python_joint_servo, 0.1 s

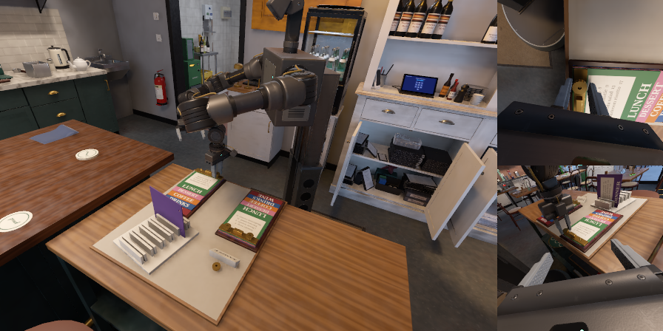R joints 59 35 -78 85 -44 36 -147, 506 -53 1004, -23 91 -36, 96 26 4, 110. L joints 82 19 -114 120 -70 -21 145, 385 146 911, 0 -1 -100, 70 71 0, 30. Torso joints 858. Base. Camera 407 1100 1546, -15 -84 -52, -99 14 6
right.servo_j([1.037, 0.606, -1.358, 1.479, -0.773, 0.625, -2.574])
right.gripper.move(0.110)
left.servo_j([1.431, 0.323, -1.994, 2.100, -1.224, -0.363, 2.537])
left.gripper.move(0.030)
torso.move(0.858)
base.move(0.000, 0.000, 0.000)

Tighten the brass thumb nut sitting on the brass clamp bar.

right.servo_j([1.037, 0.606, -1.358, 1.478, -0.774, 0.625, -2.575])
left.servo_j([1.424, 0.322, -1.985, 2.092, -1.235, -0.361, 2.765])
left.gripper.move(0.000)
